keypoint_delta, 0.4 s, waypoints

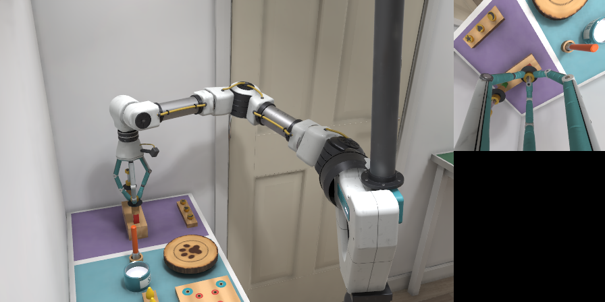R -280 728 1201, 0 100 0, -72 0 -70, 17, tips 0 -16 199, 13 7 199, -12 7 199. Base. Camera 1664, 1 42 91, 100 -2 0

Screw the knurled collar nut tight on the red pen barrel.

R500500500505499486497499516t500522492i473483487m525480487 B500500500
